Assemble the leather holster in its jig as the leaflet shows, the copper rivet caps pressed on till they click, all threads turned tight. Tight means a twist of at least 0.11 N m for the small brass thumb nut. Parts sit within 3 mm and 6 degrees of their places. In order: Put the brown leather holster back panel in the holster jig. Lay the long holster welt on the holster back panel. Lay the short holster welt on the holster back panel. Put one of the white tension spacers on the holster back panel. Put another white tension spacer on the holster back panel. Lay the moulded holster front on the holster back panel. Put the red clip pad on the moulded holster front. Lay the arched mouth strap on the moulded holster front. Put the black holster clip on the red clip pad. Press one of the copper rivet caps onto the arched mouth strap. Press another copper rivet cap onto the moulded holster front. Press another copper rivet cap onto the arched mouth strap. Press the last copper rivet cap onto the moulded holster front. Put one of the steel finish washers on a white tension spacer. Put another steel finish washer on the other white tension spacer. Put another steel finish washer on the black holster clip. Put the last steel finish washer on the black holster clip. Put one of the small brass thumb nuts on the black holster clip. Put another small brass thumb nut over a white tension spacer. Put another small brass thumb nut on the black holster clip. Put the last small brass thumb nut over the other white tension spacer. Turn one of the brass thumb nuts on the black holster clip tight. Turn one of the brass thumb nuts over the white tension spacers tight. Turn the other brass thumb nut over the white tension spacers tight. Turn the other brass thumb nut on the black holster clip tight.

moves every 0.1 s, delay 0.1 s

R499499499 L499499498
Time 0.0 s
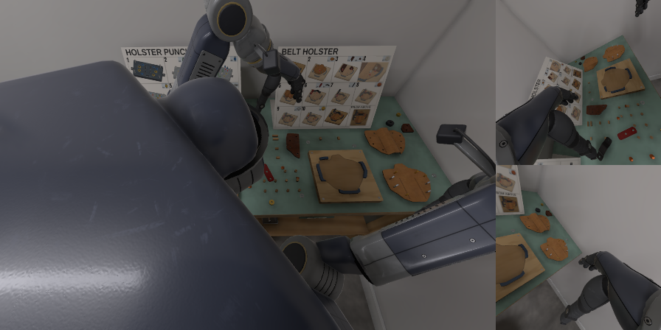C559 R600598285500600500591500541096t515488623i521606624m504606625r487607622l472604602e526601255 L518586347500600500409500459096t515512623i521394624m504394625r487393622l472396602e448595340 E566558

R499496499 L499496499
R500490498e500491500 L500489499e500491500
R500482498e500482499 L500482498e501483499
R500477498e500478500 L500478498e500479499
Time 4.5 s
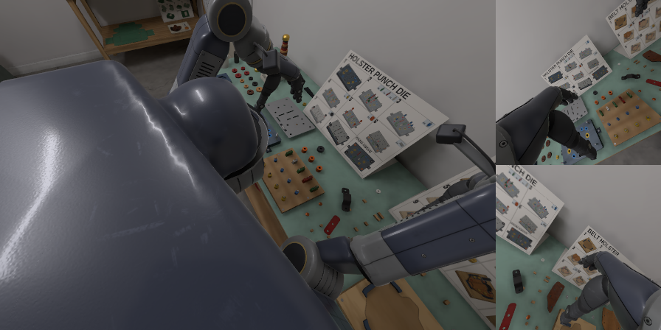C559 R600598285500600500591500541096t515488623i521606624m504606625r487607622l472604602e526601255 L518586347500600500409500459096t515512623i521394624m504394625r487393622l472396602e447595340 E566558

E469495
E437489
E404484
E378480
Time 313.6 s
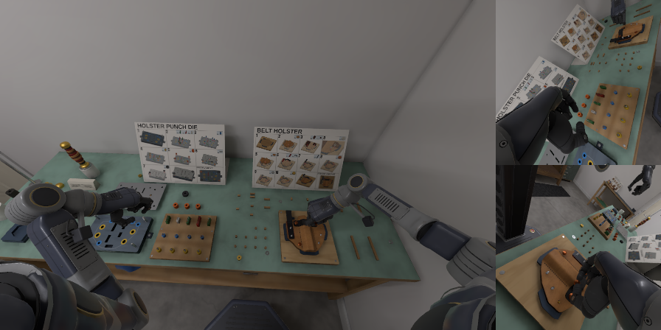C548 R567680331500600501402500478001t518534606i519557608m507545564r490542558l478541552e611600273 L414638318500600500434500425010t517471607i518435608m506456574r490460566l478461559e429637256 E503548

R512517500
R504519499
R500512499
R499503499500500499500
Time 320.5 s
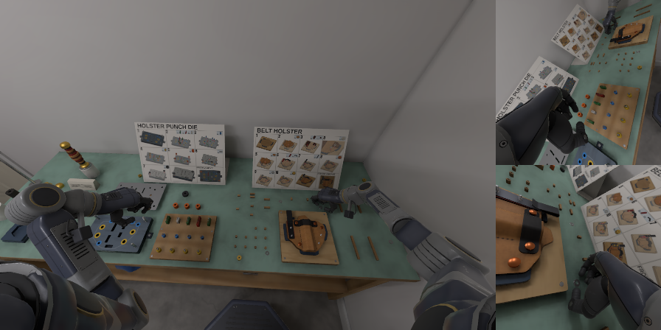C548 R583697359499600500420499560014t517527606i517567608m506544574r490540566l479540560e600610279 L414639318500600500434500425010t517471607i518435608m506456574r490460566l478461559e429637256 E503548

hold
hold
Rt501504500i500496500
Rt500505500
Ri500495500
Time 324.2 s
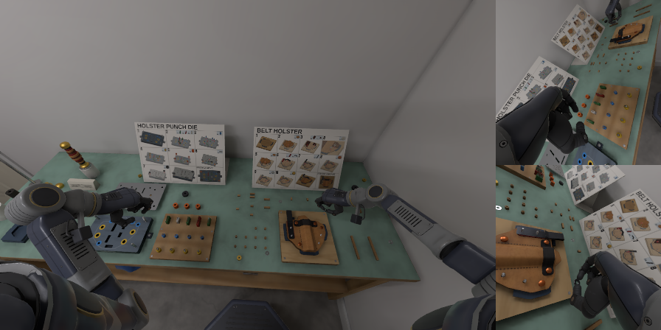C548 R578680344500600501424500565003t517533606i519558608m506545564r490542557l478541551e616600259 L414639318500600500434500425010t517471607i518435608m506456574r490460566l478461559e429637256 E503548

R485504460499504501500e505497469
R489508469500503501500e502500477
R494514481500502500500
R497517492
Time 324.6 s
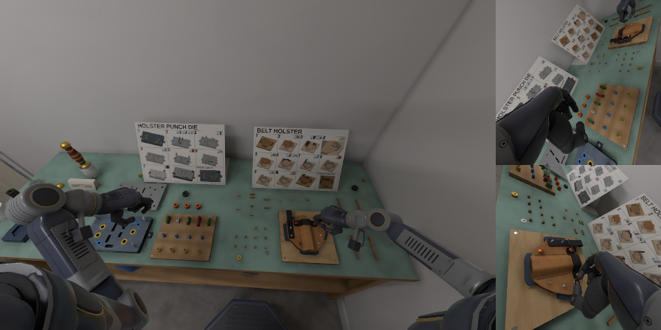C548 R572682326500600501429499570003t517533606i519558608m506545563r490543556l478541551e619598245 L414639319500600500434500425010t517471607i518435608m506456574r490460566l478461559e429637256 E503548

R499511497
R500503499
hold
hold
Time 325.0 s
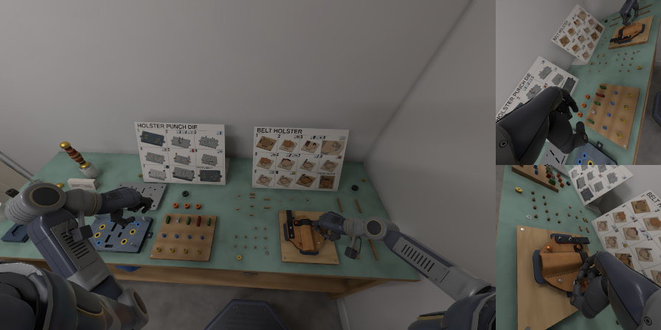C548 R572686324500600500429500570003t517533606i519558608m506545563r490543556l478541551e618601243 L414638318500600500434500425010t517471607i518435608m506456574r490460566l478461559e428637256 E503548

hold
R499500499
R499501500
hold
R500501499
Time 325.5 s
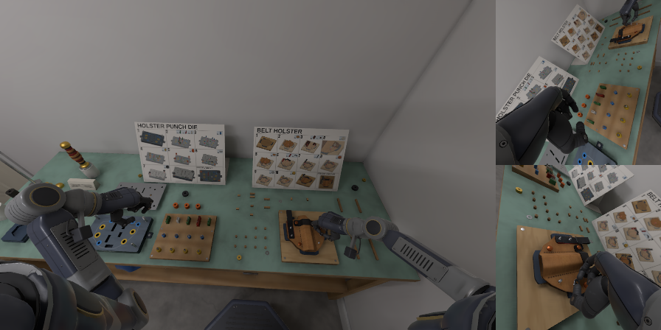C548 R571687325500600500429500570003t517533606i519558608m506545563r490543556l478541551e618601244 L414638318500600500434500425010t517471607i518435608m506456574r490460566l478461559e429637256 E503548

R500503499
R500504499
R500505499
R500506499
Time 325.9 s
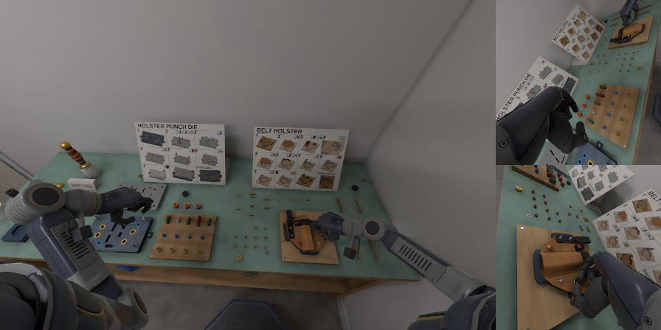C548 R571688325500600500429500570003t517533606i519558608m506545563r490543556l478541551e617602244 L414638319500600500434500425010t517471607i518435608m506456574r490460566l478461559e429637256 E503548

R500506499
hold
hold
hold
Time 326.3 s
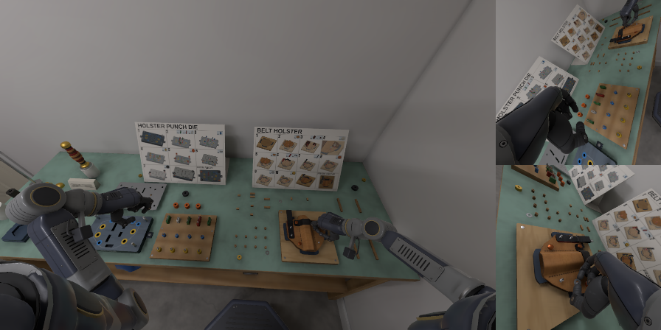C548 R572688325500600501429499570003t518534606i519559607m506545563r490543556l478541551e617603244 L414639319500600500434500425010t517471607i518435608m506456574r490460566l478461559e429637257 E503548

hold
R500500498
R500495498
R500492499
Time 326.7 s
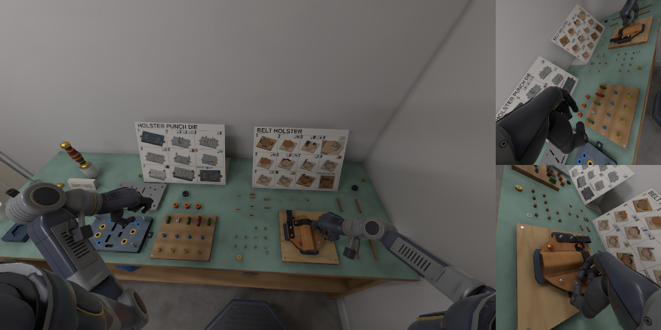C548 R572688325500600500429500570003t518534606i519559608m506545563r490543556l478541551e617602244 L414638319500600500434500425010t517471607i518435608m506456574r490460566l478461559e429637256 E503548

R500489499
hold
R499497499
hold
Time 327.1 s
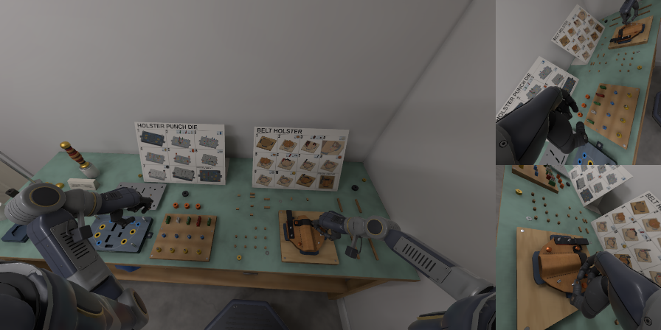C548 R572685324500600500429500570003t518534606i519559608m506545563r490543556l478541551e618601243 L414638318500600500434500425010t517471607i518435608m506456574r490460566l478461559e429637256 E503548

hold
hold
hold
hold
R501503499
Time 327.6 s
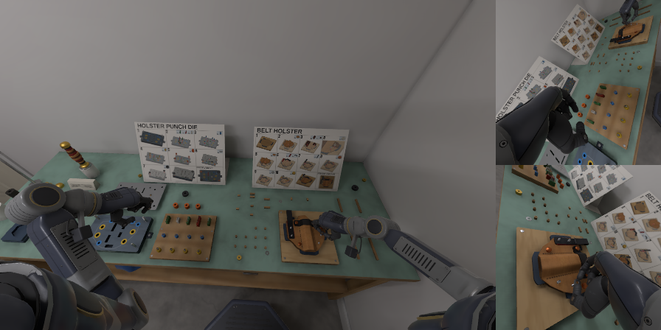C548 R571685324500600500429500570003t518534606i519559608m506545563r490543556l478541551e618601243 L414638318500600500434500425010t517471607i518435608m506456574r490460566l478461559e429637256 E503548

R501505499
R500504500
R500503500
R500503499
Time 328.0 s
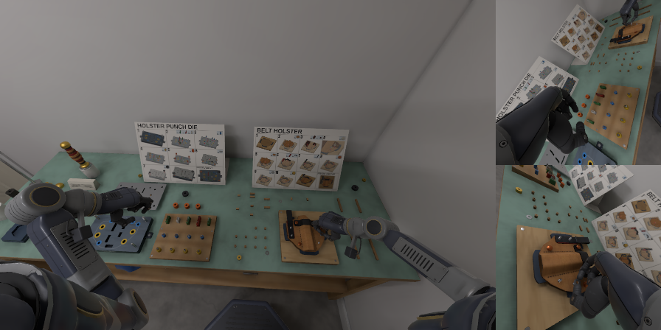C548 R572687325500600500429500570003t518534606i519559608m506545563r490543556l478541551e617602243 L414638318500600500434500425010t517471607i518435608m506456574r490460566l478461559e429637256 E503548

R500503499
R500505499
R499506499e499501503
hold
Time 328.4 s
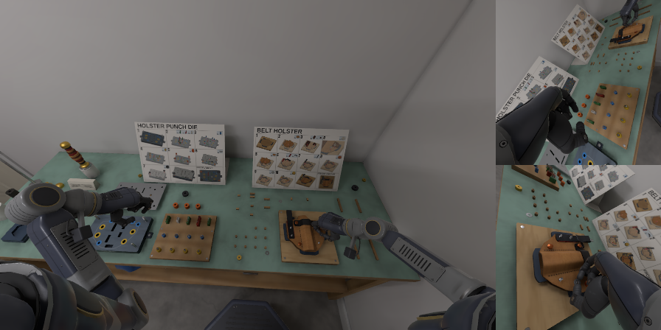C548 R572689325500600500429500570003t518534606i519559608m506545563r490543556l478541551e617603243 L414638318500600500434500425010t517471607i518435608m506456574r490460566l478461559e429637256 E503548

R500501499
hold
Rt501507497i501491495l500501500
hold
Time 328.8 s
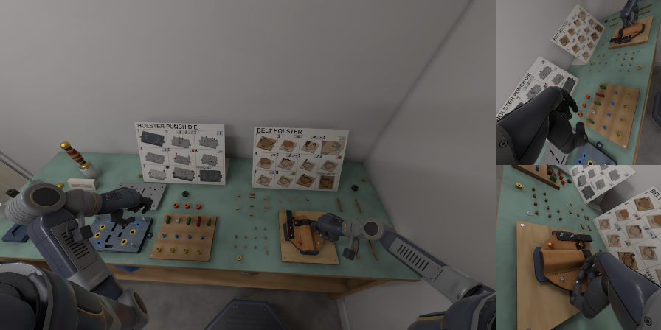C548 R572690325500600500429500570003t518534606i519559608m506545563r490543556l478541551e616603244 L414639318500600500434500425010t517471607i518435608m506456574r490460566l478461559e429637256 E503548

hold
Rt501504499i501496498
Rt500500499i500501500l500499500
Rt500499500i500502500
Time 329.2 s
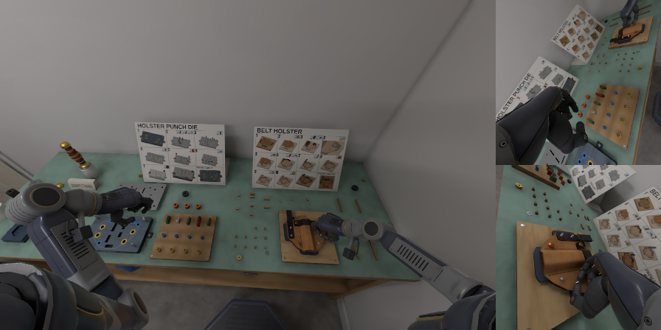C548 R572690325500600500429500570003t518533607i518558608m506545563r490543556l478542551e617603244 L414639318500600500434500425010t517471607i518435608m506456574r490460566l478461559e429637256 E503548

Rt500497501i500503500
Rt500495501i499506500m500500502r500499501l501500501
Rt500497500m500499506r500500503
Rm500498507r500499504l501498505
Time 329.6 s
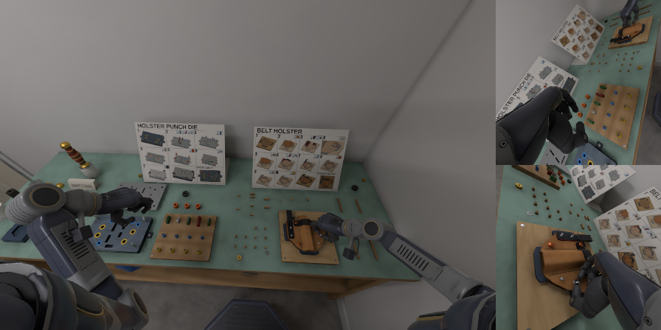C548 R572690325500600500429500570008t518530607i518562608m506545563r490543556l478541551e617603244 L414639318500600500434500425010t517471607i518435608m506456574r490460566l478461559e429637256 E503548

Rm500499507r500496505l500499503
Rm500500505r500498506l501498504
Rm500501504l501498503
R500496499m500500502r500501503l501499503
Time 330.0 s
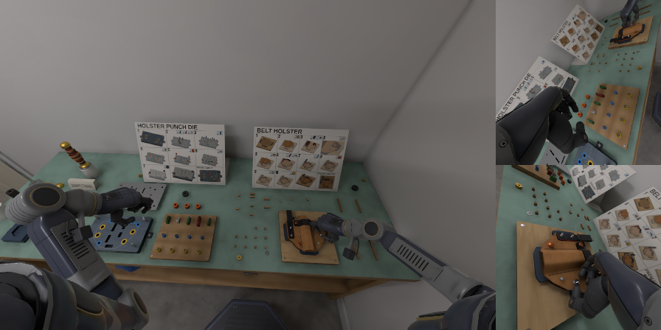C548 R572690325500600500429500570010t518529607i517565608m506543572r490540562l478540555e617603244 L414639318500600500434500425010t517471607i518435608m506456574r490460566l478461559e429637256 E503548

R500489499r500500502
R499481501t500498500i500502500m500500501
R496474504500501500500l500500501
R487476514500504500500
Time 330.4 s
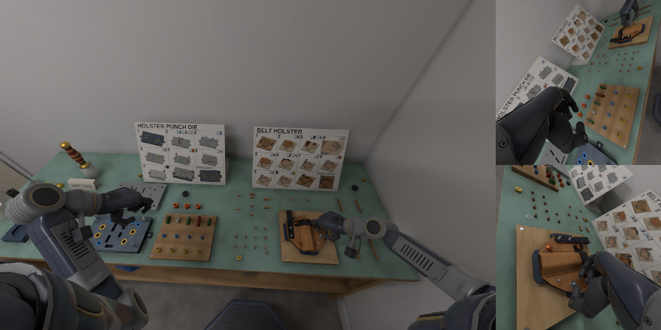C548 R572685325500600500429500570010t518529607i517566608m506543574r490540566l479539558e618601244 L414639318500600500434500425010t517471607i518435608m506456574r490460566l478461559e429637256 E503548

R476487528500508500500
R468497538500511500500l500501501
R465500542500512500500t499499500
R465500541500513500500
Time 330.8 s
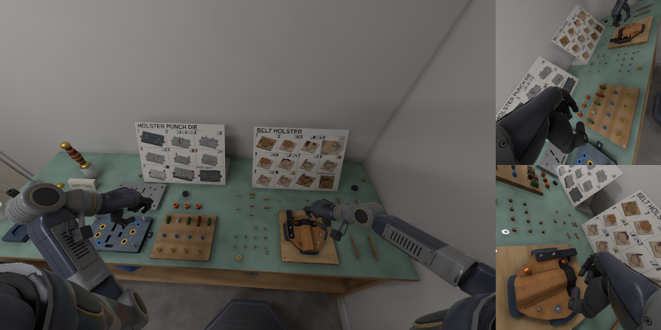C548 R562679336500600500437500578013t518527607i517567608m506543574r490540566l479539559e617599256 L414639319500600500434500425010t517471607i518435608m506456574r490460566l478461559e429637256 E503548

R466499540501513500500
R467500539501512500500e471517536
R468500538501512500500
R472500534501510500500
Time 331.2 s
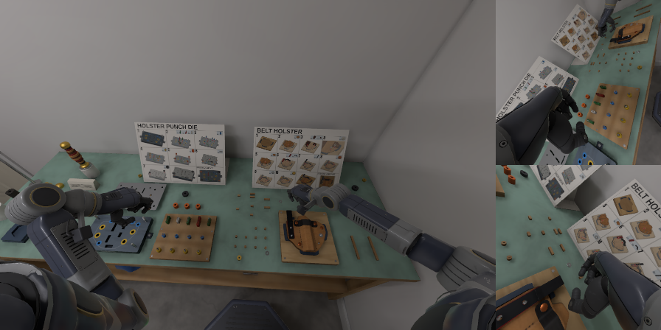C548 R547679355500600499453500588013t517527607i517567608m506543574r490540566l479539560e607606273 L414639318500600500434500425010t517471607i518435608m506456574r490460566l478461559e429637256 E503548

R480501525501508500500
R488500514501505500500
R496499505
hold
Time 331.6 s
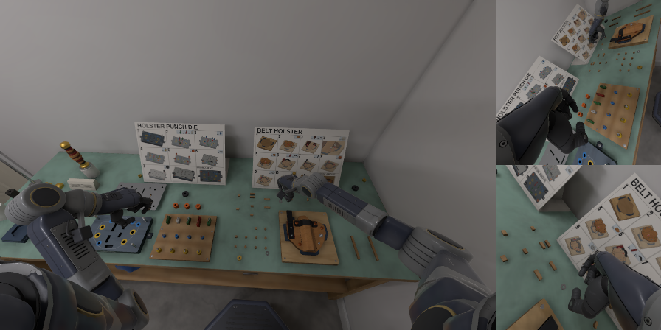C548 R538680366500600500463500593013t517527607i517567608m506543574r490540566l479539560e597610282 L414639318500600500434500425010t517471607i518435608m506456574r490460566l478461559e429637256 E503548

hold
R500500499
hold
hold
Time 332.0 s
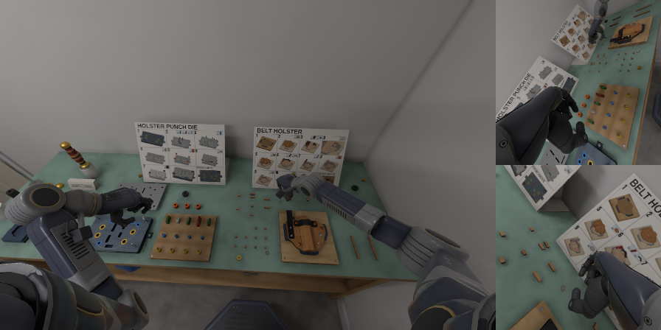C548 R537680367499600500464499593013t517527607i517567608m506543574r490540566l479539560e596610283 L414639318500600500434500425010t517471607i518435608m506456574r490460566l478461559e429637256 E503548

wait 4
R501500499
hold
R501499498
hold
hold
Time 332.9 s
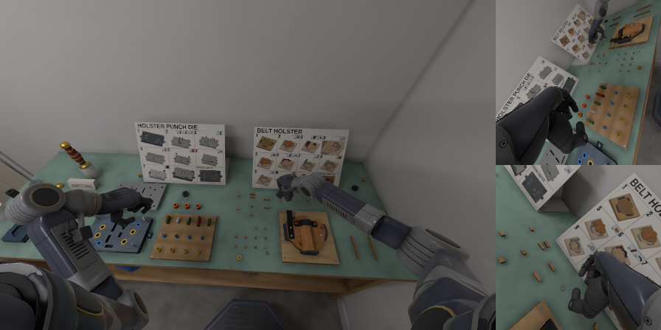C548 R538680367500600501464499593013t517527607i517567608m506543574r490540566l479539560e596610282 L414639318500600500434500425010t517471607i518435608m506456574r490460566l478461559e429637256 E503548

R500511499500495500500
R500523500500490500500
R500528500500490500500
R501529500500492500500e491499510
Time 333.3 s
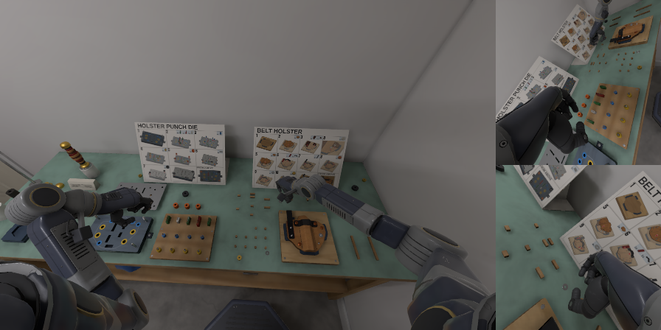C548 R538685367500600500457500590014t517527607i517567608m506543574r490540566l479539560e595610284 L414639318500600500434500425010t517471607i518435608m506456574r490460566l478461559e429637256 E503548

R500525499500495500500
R501518499
R500513498
R500508499
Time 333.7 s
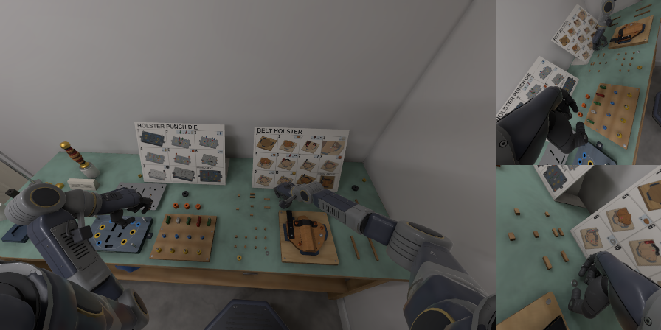C548 R538696367500600500449500586014t517527607i517567608m506543574r490540566l479539560e591611286 L414639318500600500434500425010t517471607i518435608m506456574r490460566l478461559e429637256 E503548

hold
hold
Rt500504500i500496500
Rt500505500i500495500
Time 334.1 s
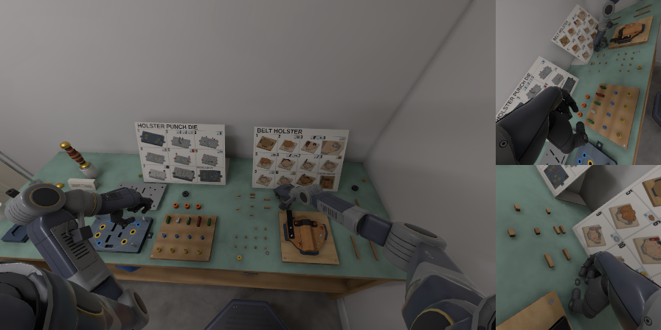C548 R538698367500600500450500586013t517527607i518567607m506543574r490540566l479539560e590612287 L414639318500600500434500425010t517471607i518435608m506456574r490460566l478461559e429637256 E503548

hold
Ri501496501
Rt501502500i501496501
Ri500495500
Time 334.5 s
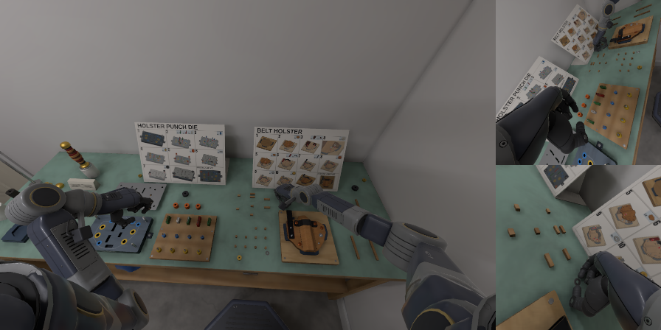C548 R538698367500600500450500586006t517531607i518561608m506543574r490540566l479539560e590612287 L414639318500600500434500425010t517471607i518435608m506456574r490460566l478461559e429637256 E503548

Rt500503500i500495500
Rt500503500i500495500
Rt500500499i500499499
Rt500502498i500497498m500500498r500500498l500500498
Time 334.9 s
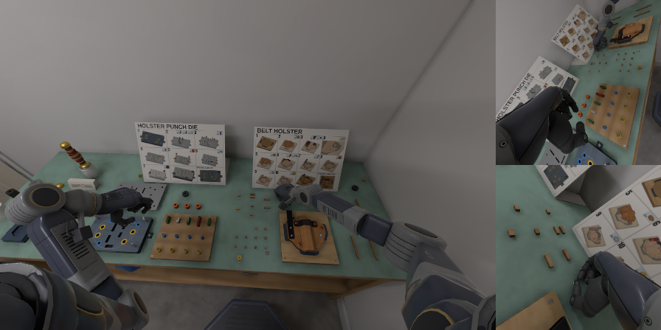C548 R538698367500600500450500586003t518533607i518558608m506543574r490540566l479539560e590612287 L414639318500600500434500425010t517471607i518435608m506456574r490460566l478461559e429637256 E503548

Rt501503498i501497498m500500497r500500497
Rt501504498i501496499m500500497l501500497
Rm500500497r500500497
Rm500500497r500500497l501501498
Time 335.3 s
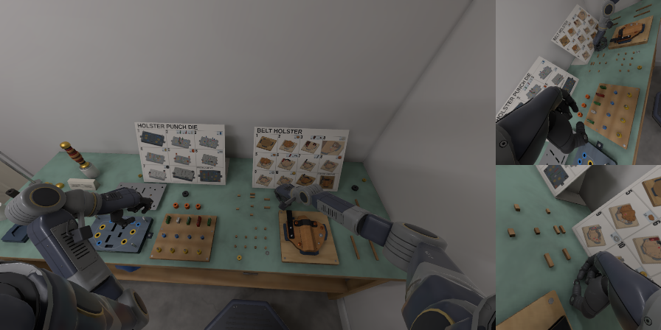C548 R538698367500600500450500586003t518533607i519558608m506543571r490540563l479539557e590612287 L414639318500600500434500425010t517471607i518435608m506456574r490460566l478461559e429637256 E503548

Rm500500497l500500498
R500498499m500500497r500500497l500500498
R500495498
R500492499m500500497r499501498l500501498
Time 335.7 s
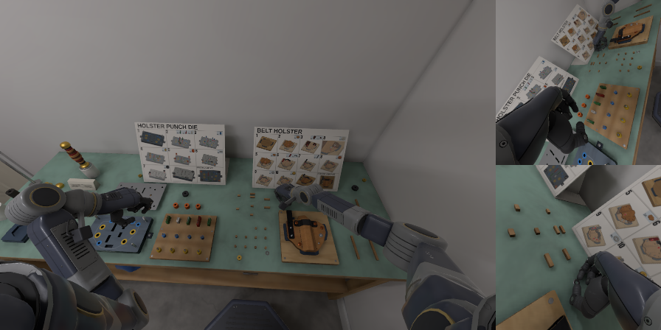C548 R538698367500600500450500586002t518533606i519558608m506543567r491540560l479540555e590612286 L414639318500600500434500425010t517471607i518435608m506456574r490460566l478461559e429637256 E503548

R500490499
R500488499
R500484499i500495497m500501499r500501499l500501499
R500476499
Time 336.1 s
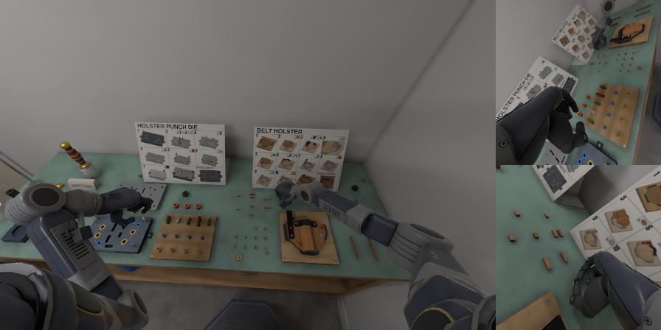C548 R538693367500600500450500586002t518533606i519558608m506544565r490541558l478541553e592611286 L414639318500600500434500425010t517471607i518435608m506456574r490460566l478461559e429637256 E503548

R500470499e512487501
R500472499
R501478499t499502499i501497498m500500501
R500487499t499501499m500500502r500500501l501499501
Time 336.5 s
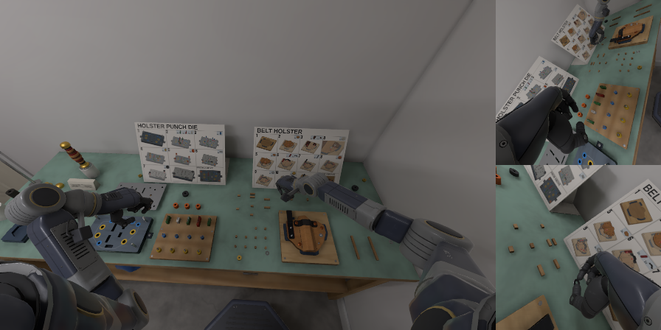C548 R538682367500600500450500586003t518533606i518558608m506544564r490542558l478542552e597606286 L414639318500600500434500425010t517471607i518435608m506456574r490460566l478461559e429637256 E503548

Rm500500503r500500502
Rl501499502
hold
R501500497r500500501l500500501
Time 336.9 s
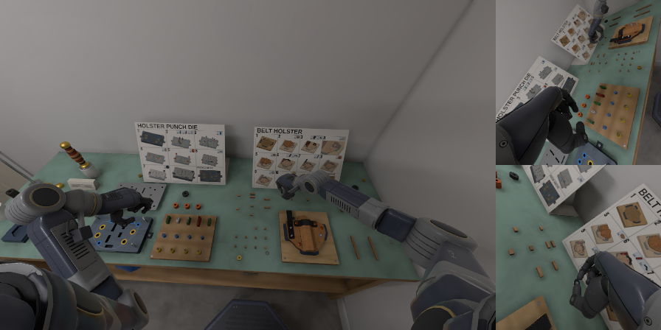C548 R538680367500600500450500586003t518533607i519558608m506544567r490542559l479540554e598605286 L414639318500600500434500425010t517471607i518435608m506456574r490460566l478461559e429637256 E503548

R506500489500501500500t500502499i500496498
R513499478500503500500m500500499r500500499l500500499
R520499467500505500500
R523500459500506500500t500503498e520508458
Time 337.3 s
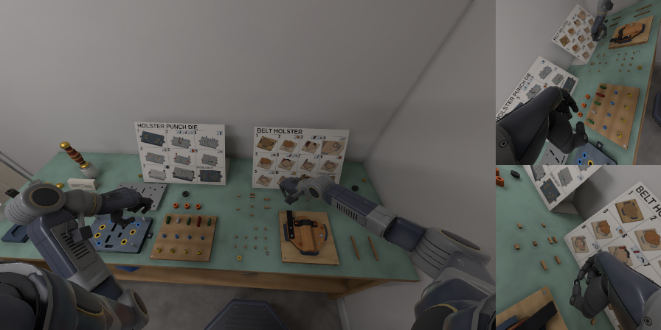C548 R542680360500600500452500588003t518533607i518558608m506544567r490541560l478540554e601607280 L414639318500600500434500425010t517471607i518435608m506456574r490460566l478461559e429637256 E503548

R525500456500506500500m500500499r500501499l500501499e519506453
R526500456500506500500t500504498i501495497m500500498r500501498e516505450
R526500455499507500500t500505498i501494497m500500498l500501498e512503449
R526500455499507500500t500506497i501493496m500500498r500501498e510499449
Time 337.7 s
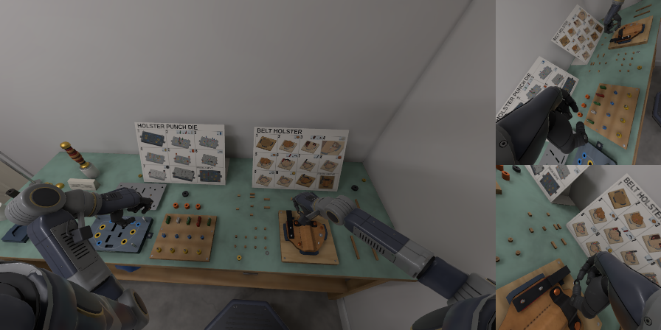C548 R553680342500600501461499592003t518533607i518558608m506544565r490542558l478541553e609610259 L414639318500600500434500425010t517471607i518435608m506456574r490460566l478461559e429637256 E503548

R526501455499506500500
R526502456499506500500t501508496i502492496m500501499
R522505462499505500500
R517509471499504500500
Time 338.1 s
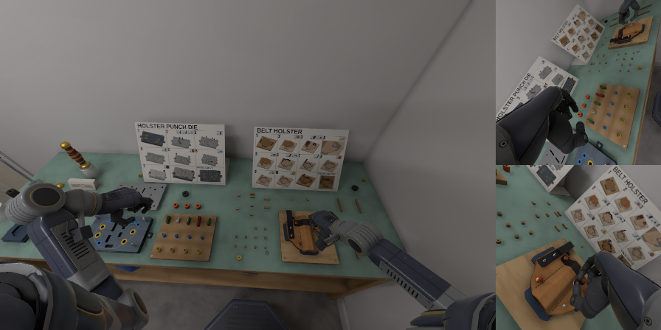C548 R565680323499600501471499596003t518533607i519558608m506545563r490543556l478542551e613609236 L414639319500600500434500425010t517471607i518435608m506456574r490460566l478461559e429637256 E503548

R510514483
R504517493
R501512497
R500504498
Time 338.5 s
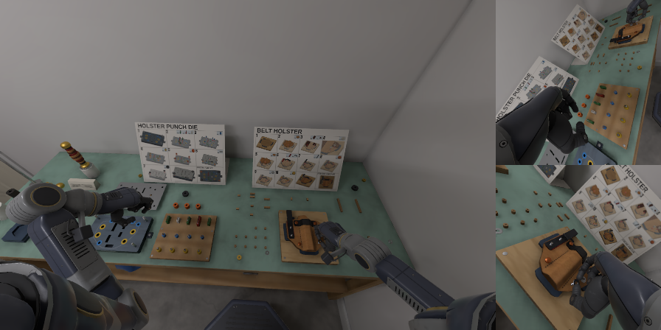C548 R568686317499600500473500596003t518533607i519558608m506545563r490543556l478542551e612608227 L414639319500600500434500425010t517471607i518435608m506456574r490460566l478461559e429637256 E503548

R500500499
hold
hold
hold
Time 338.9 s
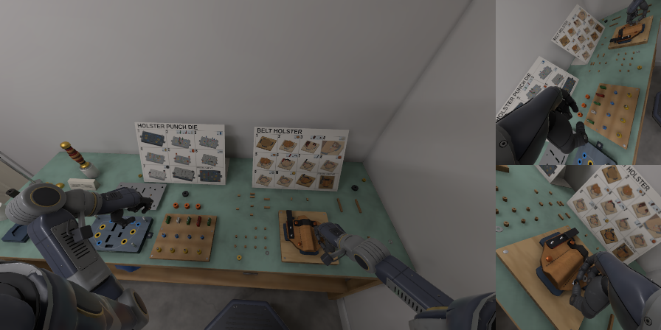C548 R568687317499600500473500596003t518533607i519557608m506545563r490543556l478542551e612608227 L414639319500600500434500425010t517471607i518435608m506456574r490460566l478461559e429637256 E503548

hold
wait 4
R498499500
R497499500
hold
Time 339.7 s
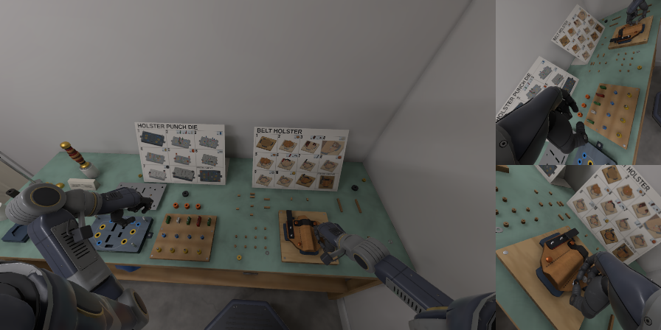C548 R568687317499600500473500596003t518533607i519557608m506545563r490543556l478542551e611608227 L414639319500600500434500425010t517471607i518435608m506456574r490460566l478461559e429637256 E503548

R500501499
R500502499
hold
R500502499
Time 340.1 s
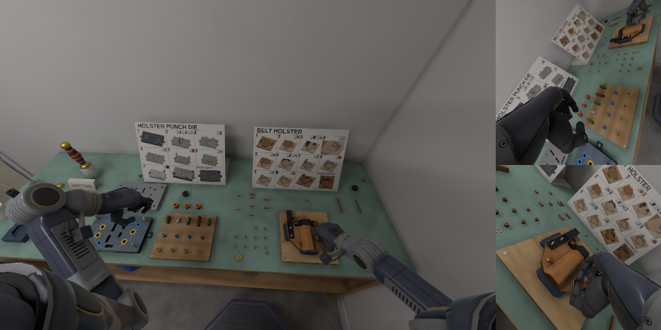C548 R568687317499600500473500596003t518533607i519557608m506545563r490543556l478542551e611609228 L414639319500600500434500425010t517471607i518435608m506456574r490460566l478461559e429637256 E503548

R500504499
R500505499
R500506499
R500506499
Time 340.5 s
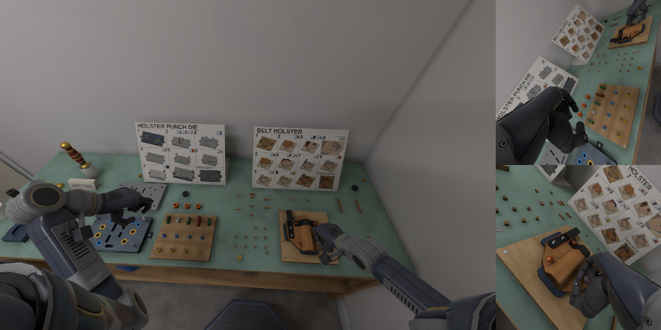C548 R568688317499600500473500596003t518533607i520557607m506545563r490543556l478542551e611609228 L414639319500600500434500425010t517471607i518435608m506456574r490460566l478461559e429637257 E503548

Ri500494498l500500499
hold
Rt500506497i500495499
hold
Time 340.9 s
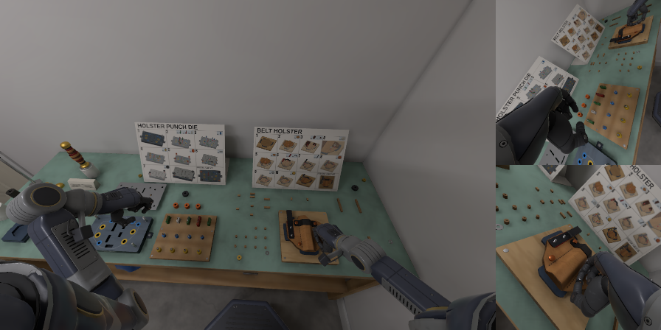C548 R568690317499600500473500596000t518537605i519554606m506545563r490543556l478542551e610610228 L414639319500600500434500425010t517471607i518435608m506456574r490460566l478461559e429637256 E503548

Ri501494497
Rt500505498i501493497
hold
Rt500504499i501494497
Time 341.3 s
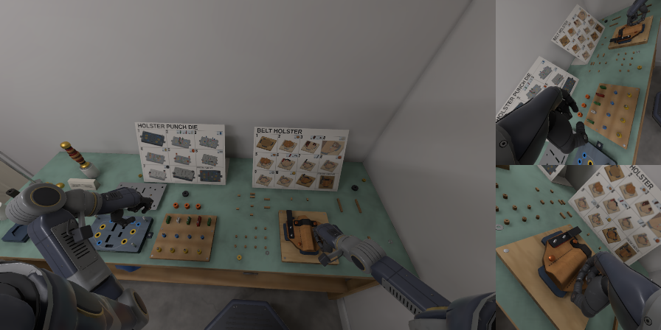C548 R568689317499600500473500596000t518537605i519553607m506545563r490543556l478542551e610610228 L414639319500600500434500425010t517471607i518435608m506456574r490460566l478461559e429637256 E503548

R501498499i501495497
R501495499t499503499
R500492499t499502500
R500491499t500503500
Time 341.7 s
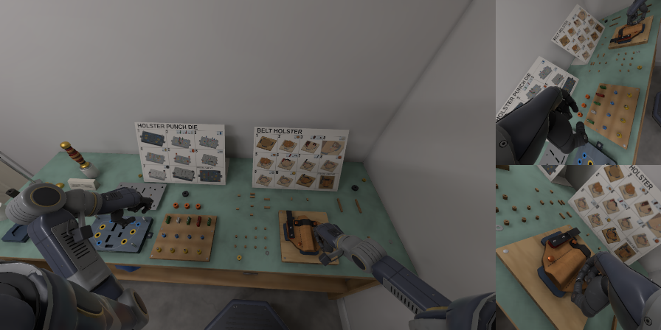C548 R568688317500600500473500596000t518538605i519552606m506545563r490543556l478542551e611609228 L414639319500600500434500425010t517471607i518435608m506456574r490460566l478461559e429637256 E503548

R501488499t500502500i500497499
R502485501l501500501
R512489507m500499501
R523494514r499500501
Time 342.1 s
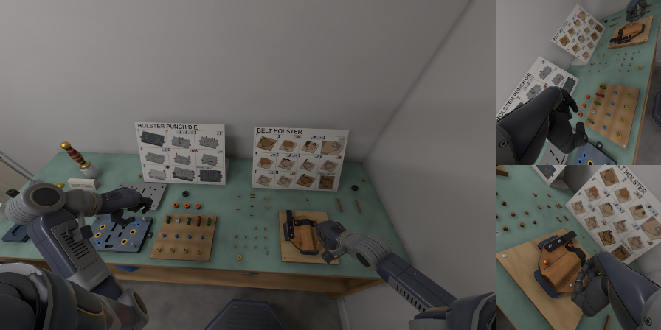C548 R570683318500600500473500596000t517538606i519551607m506545563r490543556l478542551e614605229 L414639319500600500434500425010t517471607i518435608m506456574r490460566l478461559e429637257 E503548

R533499521
R539502525
R540502525
R538503523i501496498
